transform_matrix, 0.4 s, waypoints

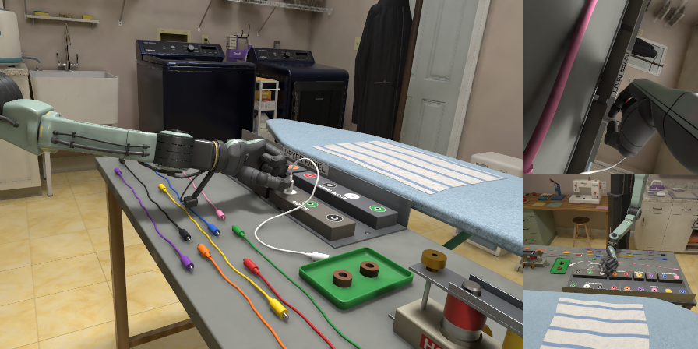R 335 -599 51, 4 -95 -31, 100 1 10, 0, tips 18 43 129, 25 67 132, 8 54 76, -13 52 67. Base. Camera -463 -716 329, 93 22 -31, 25 -97 6
matrix: 0.088 0.995 0.037 0.335 0.316 0.008 -0.949 -0.599 -0.945 0.095 -0.314 0.051; gripper: 0.000; thumb: 0.018 0.043 0.129; index: 0.025 0.067 0.132; middle: 0.008 0.054 0.076; ring: -0.013 0.052 0.067
base: 0.000 0.000 0.000

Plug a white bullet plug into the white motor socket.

matrix: 0.087 0.996 0.037 0.334 0.319 0.007 -0.948 -0.598 -0.944 0.094 -0.317 0.049; gripper: 0.003; thumb: 0.019 0.039 0.128; index: 0.024 0.072 0.132; middle: 0.008 0.054 0.075
